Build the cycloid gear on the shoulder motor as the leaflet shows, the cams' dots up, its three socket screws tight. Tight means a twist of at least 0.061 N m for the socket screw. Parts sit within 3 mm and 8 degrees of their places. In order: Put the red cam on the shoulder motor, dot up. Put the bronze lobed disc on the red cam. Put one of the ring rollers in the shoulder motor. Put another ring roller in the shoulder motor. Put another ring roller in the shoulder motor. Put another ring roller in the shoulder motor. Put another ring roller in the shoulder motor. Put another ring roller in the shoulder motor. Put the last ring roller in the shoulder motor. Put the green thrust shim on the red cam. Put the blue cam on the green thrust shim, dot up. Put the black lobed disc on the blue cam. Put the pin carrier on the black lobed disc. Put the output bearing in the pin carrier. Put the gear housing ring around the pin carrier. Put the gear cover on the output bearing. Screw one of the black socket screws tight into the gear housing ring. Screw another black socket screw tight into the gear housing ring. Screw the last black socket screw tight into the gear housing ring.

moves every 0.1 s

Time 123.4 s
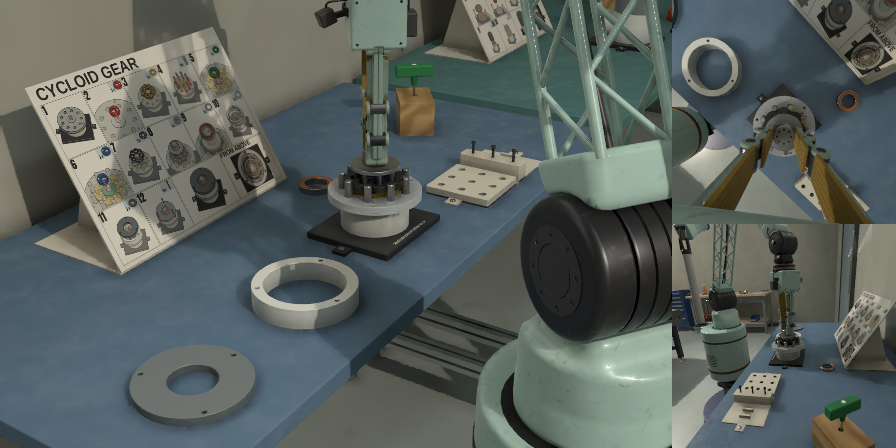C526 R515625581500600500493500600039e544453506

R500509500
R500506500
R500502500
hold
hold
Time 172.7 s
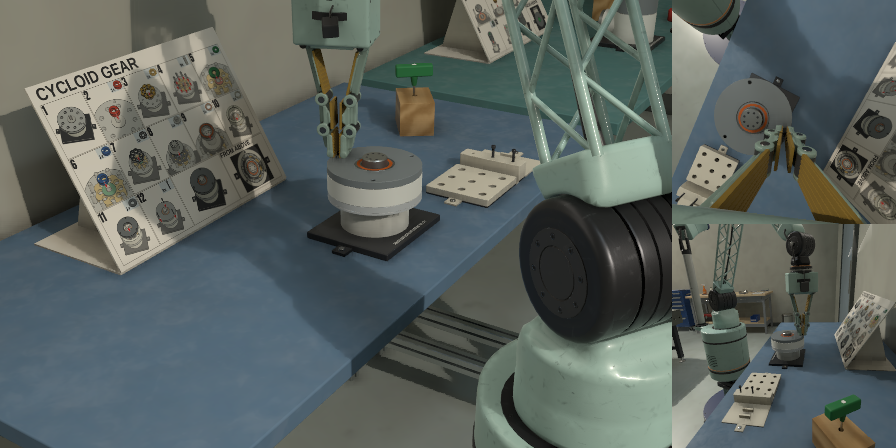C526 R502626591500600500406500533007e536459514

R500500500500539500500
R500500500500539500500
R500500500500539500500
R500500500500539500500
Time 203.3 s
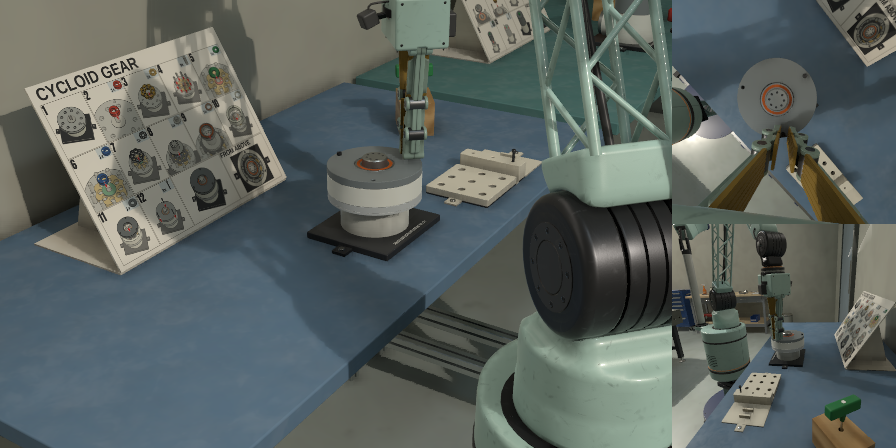C526 R531626589500600500479500598014e551455512

R500501500500461500500
R500501501500461500500
R500501499500462500500
R499501499500461500500
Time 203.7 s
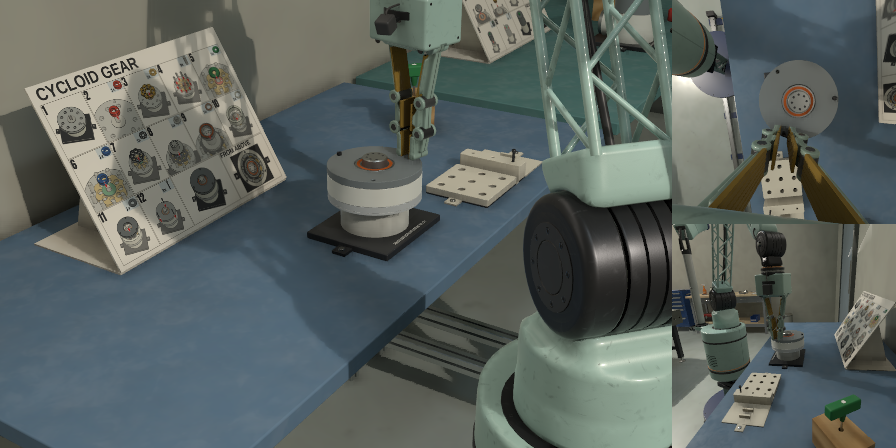C526 R531626589500600500427500569014e551455512

R499500500500461500500
R500500500500461500500
R501500500500461500500
R500500500500462500486
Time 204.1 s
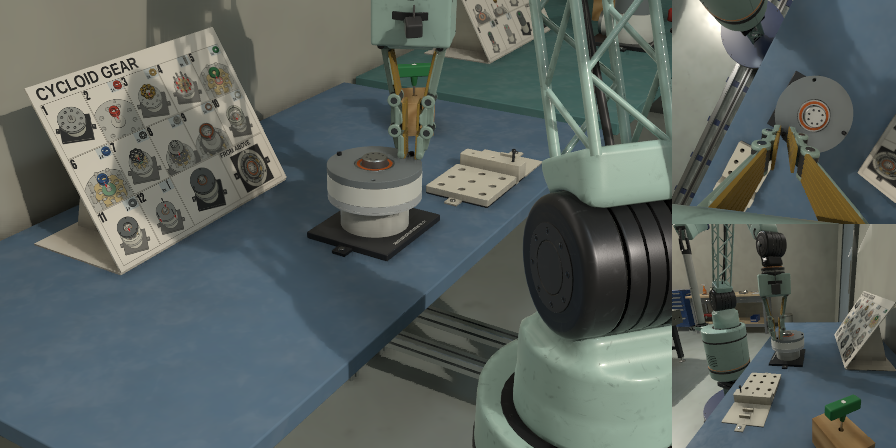C526 R530626589500600500401500515014e551455512

R500500500500475500500
R500500500500491500500
hold
hold
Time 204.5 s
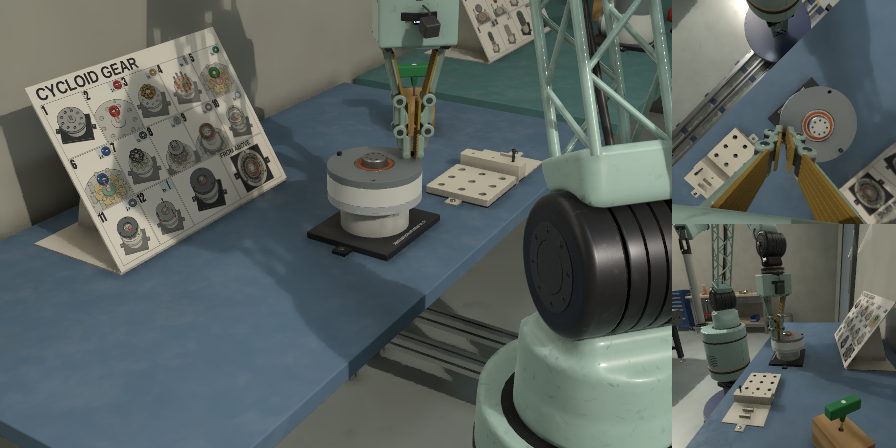C526 R531626589500600500400500492007e551455512

R500500501500514500500
R500500501500530500500
R500500501500538500500
R500500500500540500500
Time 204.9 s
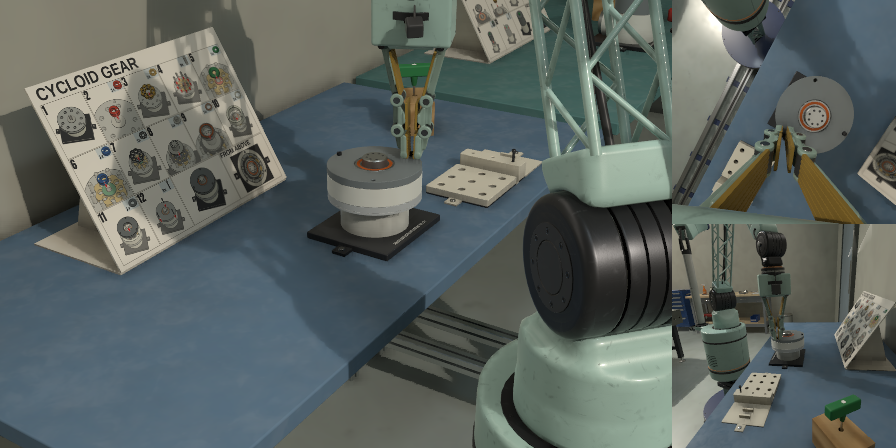C526 R531626589500600500404500528007e551455512

R500500500500540500500
R500500500500539500500
R500500500500539500500
R500500500500539500500
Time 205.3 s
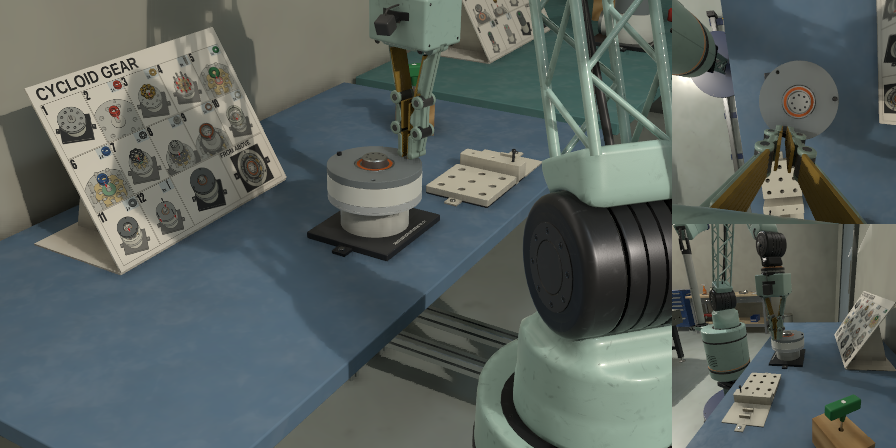C526 R531626589500600500438500578007e551455512

R500500500500539500500
R500500500500539500500
R500500500500539500500
R500500500500539500500
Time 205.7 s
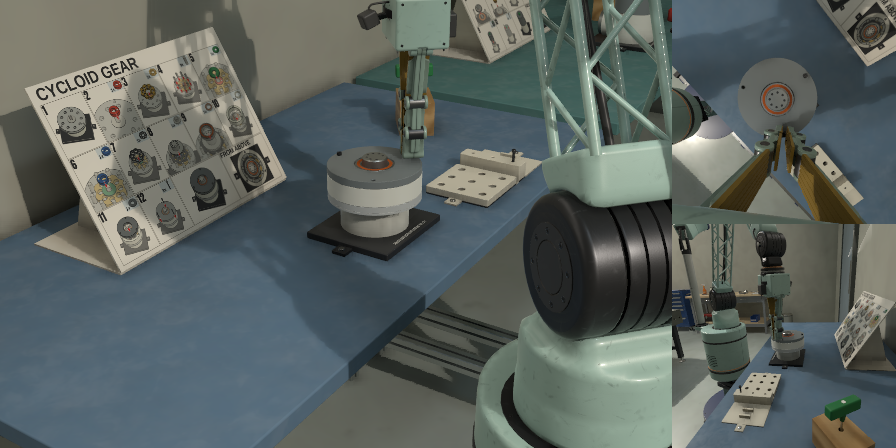C526 R531626589500600500494500600007e551455512

R500500500500539500500
R500500500500539500500
R500500500500539500500
R500500500500539500500
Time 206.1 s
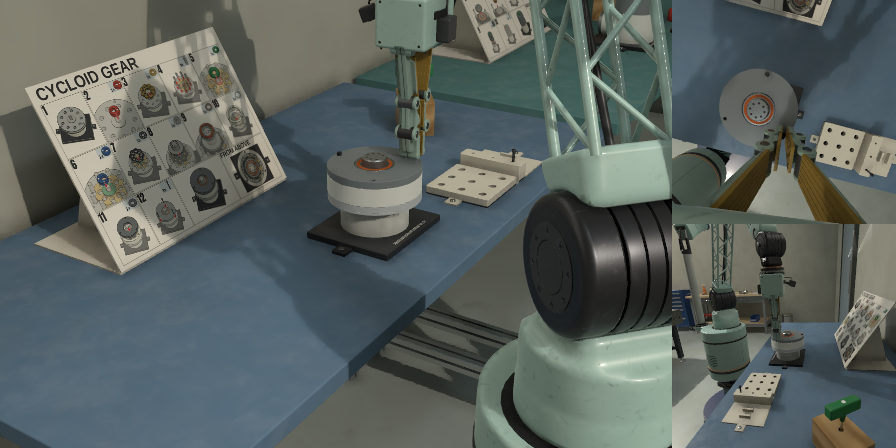C526 R531626589500600500552500586007e551455512

R500500500500539500500
R500500500500539500500
R500500500500539500500
R500500500500539500500
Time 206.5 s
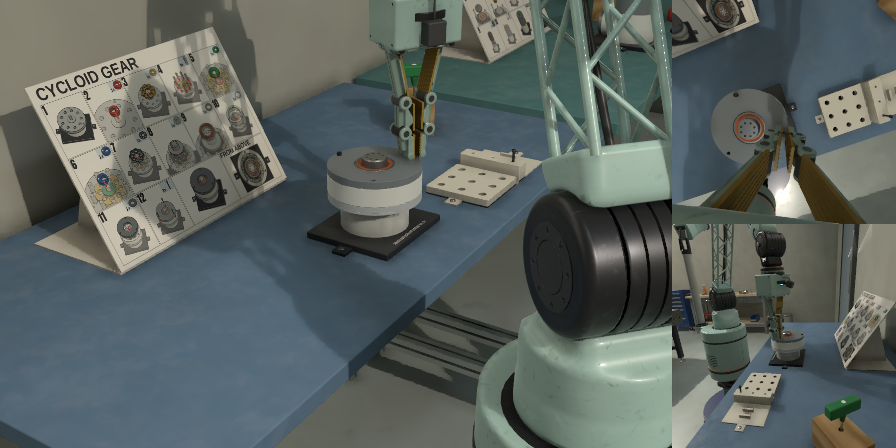C526 R531626589500600500591500541007e551455512

R500500500500539500500
R500500500500539500500
R500500500500539500500
R500500500500539500500
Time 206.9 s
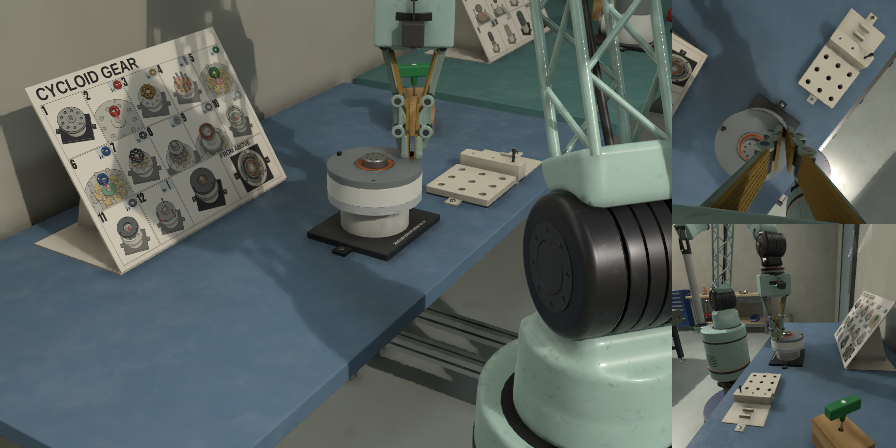C526 R531627589500600500598500482007e551455512

R500500500500539500500
R500500500500539500500
R500500500500539500500
R500500500500539500500
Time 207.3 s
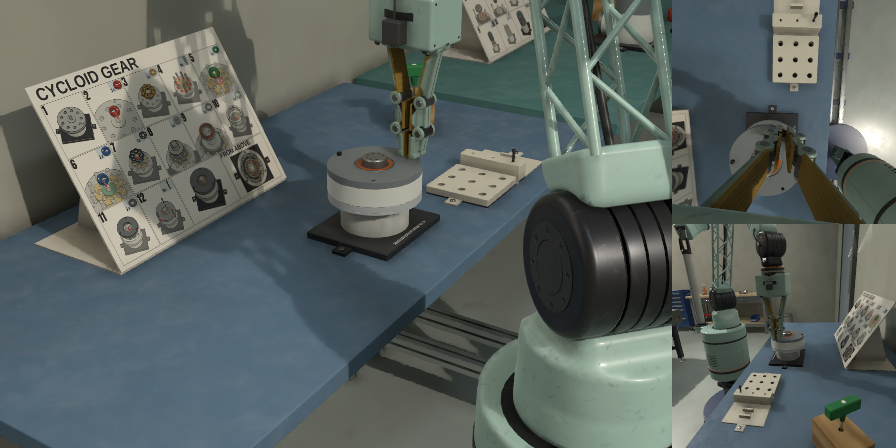C526 R531627589500600500571500430007e551455512

R500500500500540500500
R500500500500540500500
R500500500500539500500
R500500500500539500500
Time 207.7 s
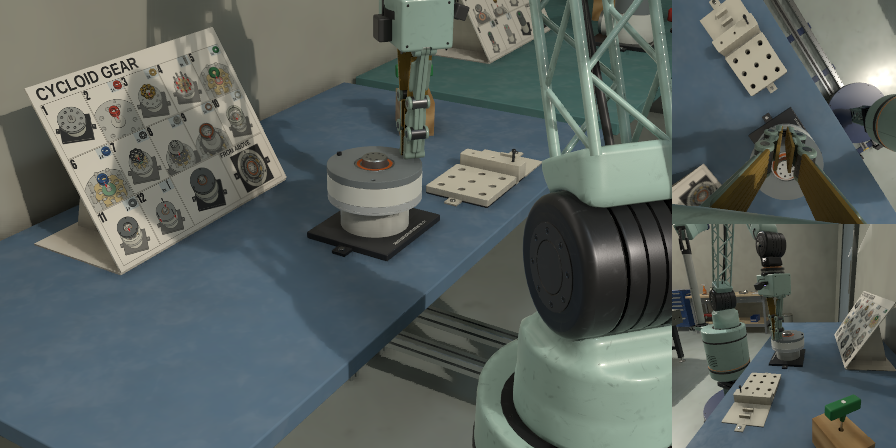C526 R531627589500600500517500402007e551455512

R499500500500539500500
R499500500500539500500
R500500500500539500500
R500500500500539500500
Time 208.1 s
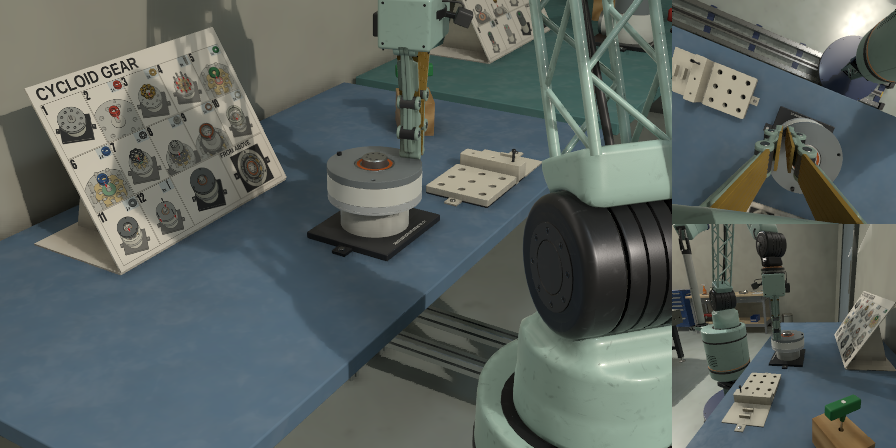C526 R531626589500600500459500409007e551455512

R500500500500539500500
R500500500500539500500
R500500500500539500500
R500500500500529500500
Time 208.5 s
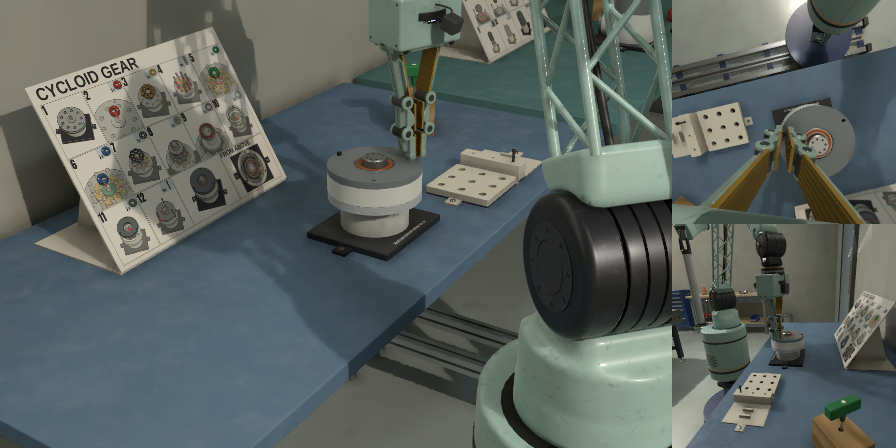C526 R531627589500600500414500449007e551455512

R500500500500512500500
hold
R500500500500500500500
R500500500500500500510
R500500500500500500507
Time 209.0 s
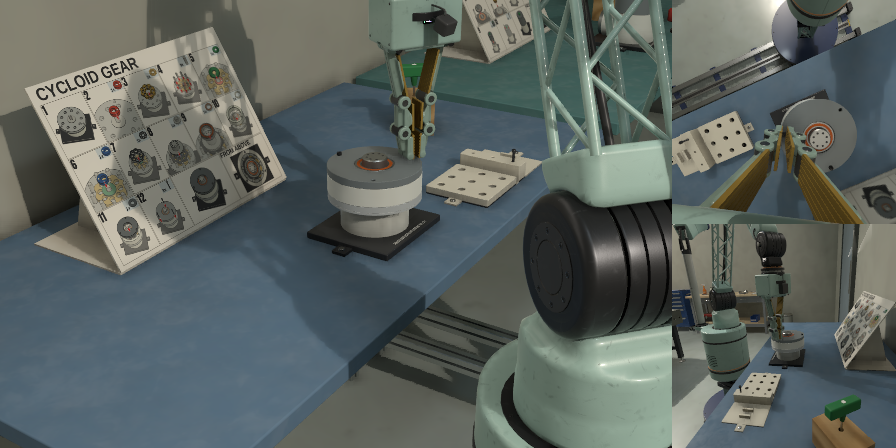C526 R531627589500600500409500458007e551455512

hold
hold
R499501500
R499501500500490500500
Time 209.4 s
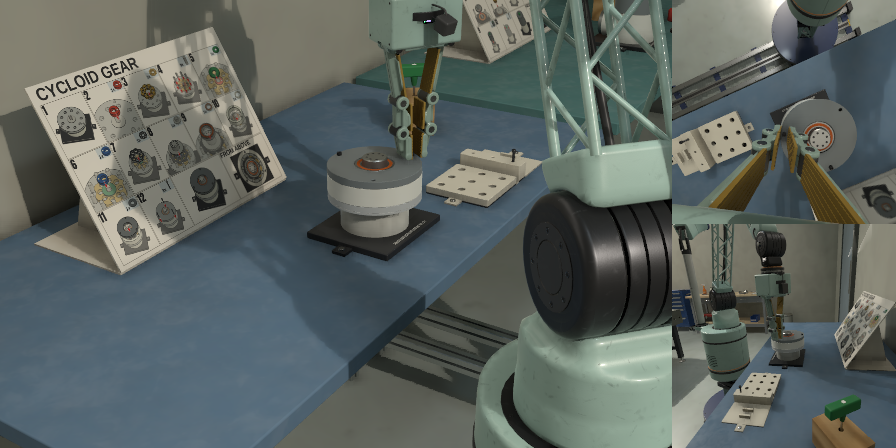C526 R531626589500600500409500458014e551455512

R500501500500473500500
R500501500500463500500
R500501500500460500500
R500501500500460500500
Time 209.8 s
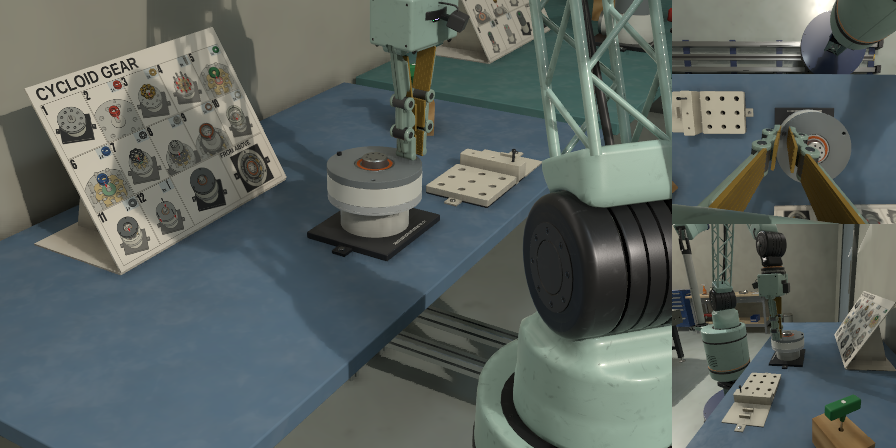C526 R530626589500600500440500420014e551455512

R501501500500461500500
R500501500500461500500
R500501500500461500500
R500501500500461500500
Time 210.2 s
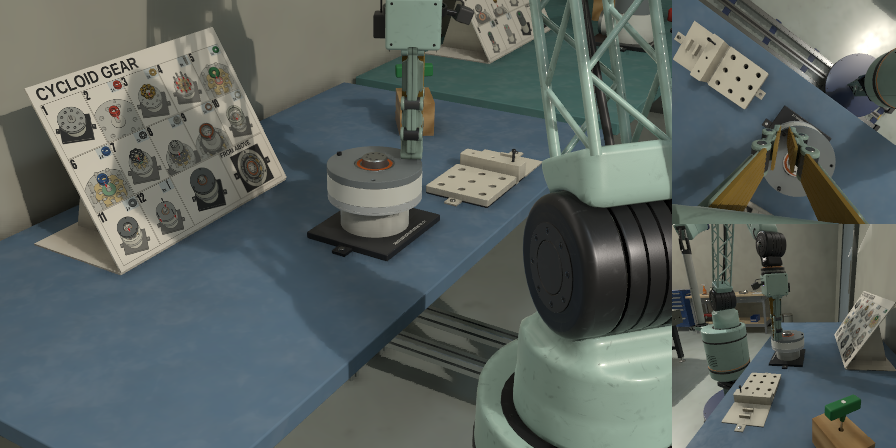C526 R530626589500600500496500400014e551455512

R500501500500461500500
R500501500500461500500
R500501500500461500500
R500501500500461500500
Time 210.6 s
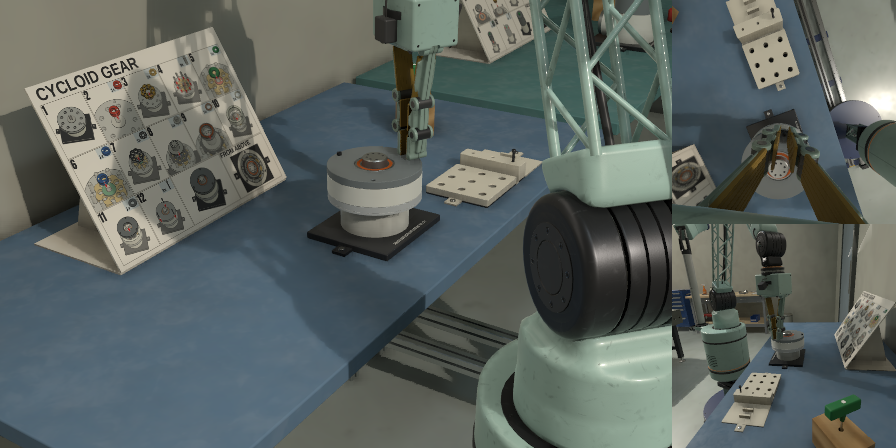C526 R531626589500600500554500416014e551455512

R500501500500461500500
R500501500500461500500
R500501500500461500500
R500501500500461500500
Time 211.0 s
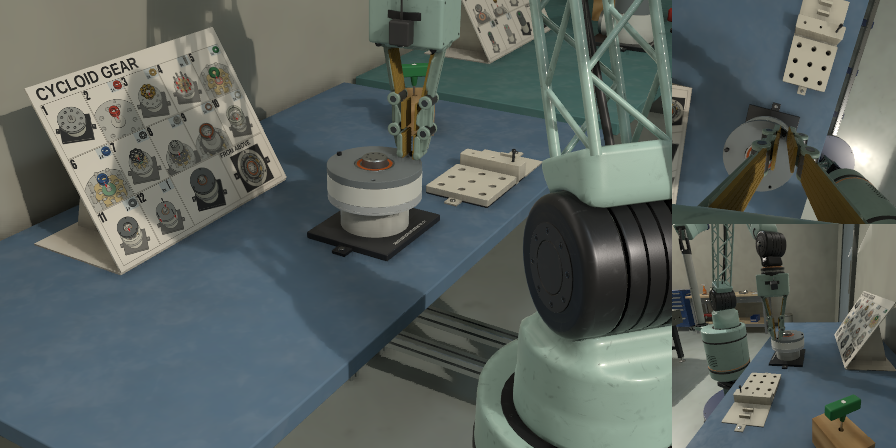C526 R531626589500600500592500461014e551455512

R500501500500461500500
R499501499500461500500
R500501500500461500500
R500501500500461500500
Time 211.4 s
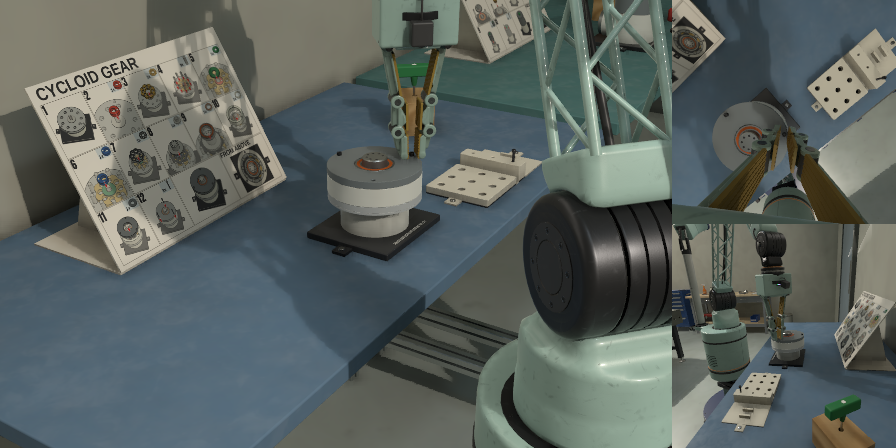C526 R530626589500600500598500521014e551455512

R500501500500461500500
R500501500500461500500
R501501500500461500500
R501501500500461500500
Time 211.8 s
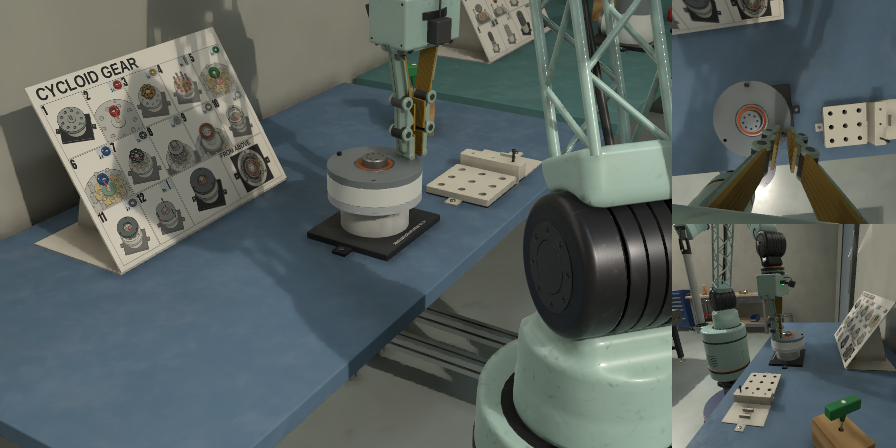C526 R530626589500600500569500572014e551455512

R500501500500461500500
R499501500501461500500
R499501500501460500500
R500501500500461499500
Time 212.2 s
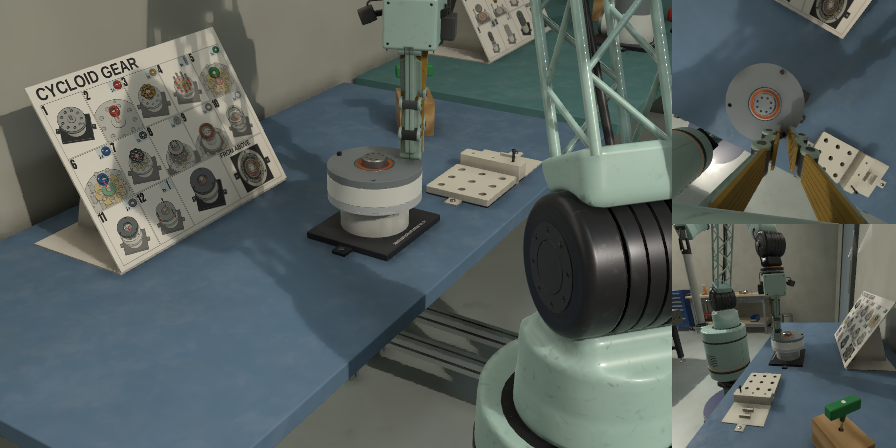C526 R530626589500600500515500599014e551455512

R500501500500461499500
R500501500500461500500
R500501499500461500500
R500501500500461500500
